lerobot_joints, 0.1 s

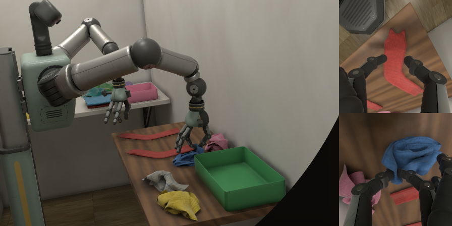R joints 114 36 -128 93 -67 21 -28, 557 -259 58, -6 1 -100, -99 14 6, 1, tips 0 -11 143, 23 78 145, 0 8 145, -23 78 145. L joints 123 44 -120 140 -69 11 46, 362 194 93, 0 -1 -100, 72 70 -1, 30, tips 0 25 145, 23 -103 129, 0 -23 147, -23 -100 131. Torso joints 649. Base. Camera -3 -1859 686, 27 92 -27, 95 -30 -9
{"right_j1.pos": 113.9, "right_j2.pos": 35.7, "right_j3.pos": -127.6, "right_j4.pos": 93.4, "right_j5.pos": -67.5, "right_j6.pos": 20.9, "right_j7.pos": -27.6, "right_grip.pos": 1, "right_thumb_x.pos": 0.0, "right_thumb_y.pos": -10.9, "right_thumb_z.pos": 143.2, "right_index_x.pos": 23.0, "right_index_y.pos": 78.3, "right_index_z.pos": 144.8, "right_middle_x.pos": 0.0, "right_middle_y.pos": 8.0, "right_middle_z.pos": 145.0, "right_ring_x.pos": -23.0, "right_ring_y.pos": 77.7, "right_ring_z.pos": 145.0, "left_j1.pos": 123.0, "left_j2.pos": 44.5, "left_j3.pos": -119.5, "left_j4.pos": 140.2, "left_j5.pos": -68.7, "left_j6.pos": 10.6, "left_j7.pos": 45.8, "left_grip.pos": 24, "left_thumb_x.pos": 0.0, "left_thumb_y.pos": 24.9, "left_thumb_z.pos": 144.9, "left_index_x.pos": 23.0, "left_index_y.pos": -103.0, "left_index_z.pos": 128.7, "left_middle_x.pos": 0.0, "left_middle_y.pos": -23.3, "left_middle_z.pos": 146.8, "left_ring_x.pos": -23.0, "left_ring_y.pos": -100.3, "left_ring_z.pos": 131.3, "t1.pos": 648.7, "forward.pos": 0.0, "left.pos": 0.0, "turn_left.pos": 0.0}

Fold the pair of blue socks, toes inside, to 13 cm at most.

{"right_j1.pos": 114.5, "right_j2.pos": 37.1, "right_j3.pos": -127.5, "right_j4.pos": 96.1, "right_j5.pos": -67.1, "right_j6.pos": 19.1, "right_j7.pos": -27.2, "right_grip.pos": 0, "right_thumb_x.pos": 0.0, "right_thumb_y.pos": -6.7, "right_thumb_z.pos": 141.4, "right_index_x.pos": 23.0, "right_index_y.pos": 78.0, "right_index_z.pos": 144.9, "right_middle_x.pos": 0.0, "right_middle_y.pos": -0.5, "right_middle_z.pos": 141.5, "right_ring_x.pos": -23.0, "right_ring_y.pos": 78.1, "right_ring_z.pos": 145.3, "left_j1.pos": 122.9, "left_j2.pos": 44.4, "left_j3.pos": -119.6, "left_j4.pos": 140.1, "left_j5.pos": -68.7, "left_j6.pos": 10.6, "left_j7.pos": 45.8, "left_grip.pos": 24, "left_thumb_x.pos": 0.0, "left_thumb_y.pos": 24.5, "left_thumb_z.pos": 144.9, "left_index_x.pos": 23.0, "left_index_y.pos": -102.2, "left_index_z.pos": 128.6, "left_middle_x.pos": 0.0, "left_middle_y.pos": -23.6, "left_middle_z.pos": 146.8, "left_ring_x.pos": -23.0, "left_ring_y.pos": -103.5, "left_ring_z.pos": 129.0, "t1.pos": 648.7, "forward.pos": 0.1, "left.pos": 0.1, "turn_left.pos": 0.0}
